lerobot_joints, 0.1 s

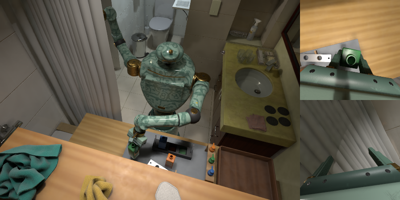R joints 101 140 -13 111 -97 77 14, 108 -549 674, 87 -48 14, -40 -84 -35, 110. L joints 101 2 -88 70 -132 90 17, 597 -73 186, 36 -18 -92, -44 -90 0, 47. Torso joints 300. Base. Camera 1043 144 1213, -62 -17 -76, -28 96 2
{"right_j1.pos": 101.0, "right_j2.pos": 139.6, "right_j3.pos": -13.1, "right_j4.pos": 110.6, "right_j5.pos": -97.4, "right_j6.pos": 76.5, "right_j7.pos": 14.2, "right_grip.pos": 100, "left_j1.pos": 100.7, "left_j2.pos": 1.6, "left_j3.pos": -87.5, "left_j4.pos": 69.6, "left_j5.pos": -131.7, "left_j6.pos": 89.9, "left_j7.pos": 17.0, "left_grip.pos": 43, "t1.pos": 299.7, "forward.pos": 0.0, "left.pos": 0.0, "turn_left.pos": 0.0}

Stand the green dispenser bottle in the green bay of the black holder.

{"right_j1.pos": 100.8, "right_j2.pos": 139.6, "right_j3.pos": -13.0, "right_j4.pos": 110.5, "right_j5.pos": -97.3, "right_j6.pos": 76.6, "right_j7.pos": 14.2, "right_grip.pos": 100, "left_j1.pos": 106.1, "left_j2.pos": 6.0, "left_j3.pos": -87.6, "left_j4.pos": 77.4, "left_j5.pos": -134.0, "left_j6.pos": 99.4, "left_j7.pos": 29.2, "left_grip.pos": 39, "t1.pos": 299.1, "forward.pos": 0.0, "left.pos": 0.0, "turn_left.pos": 0.0}
